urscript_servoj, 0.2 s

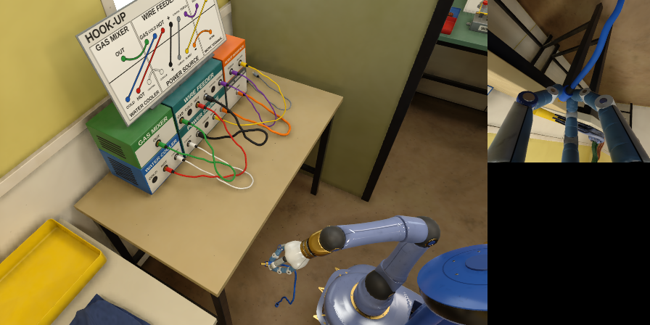R joints -60 -19 -18 101 -16 57 -75, 411 224 797, 58 33 -75, -50 87 -1, 9, tips 0 -18 149, 6 9 146, -4 9 146. Torso joints 17. Base. Camera 207 668 1911, 36 -54 -76, -85 -52 -4
servoj([-1.0504, -0.3296, -0.3059, 1.7562, -0.2797, 0.9912, -1.3071])
rq_move(238)
set_thumb([0.000, -0.018, 0.149])
set_index([0.006, 0.009, 0.146])
set_middle([-0.004, 0.009, 0.146])
set_torso([0.017])
set_base([0.000, 0.000, 0.0000])

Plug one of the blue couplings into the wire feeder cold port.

servoj([-1.0695, -0.3263, -0.3175, 1.6334, -0.2461, 1.0396, -1.3747])
rq_move(182)
set_thumb([0.000, 0.019, 0.125])
set_index([-0.026, -0.020, 0.109])
set_middle([0.028, -0.017, 0.110])
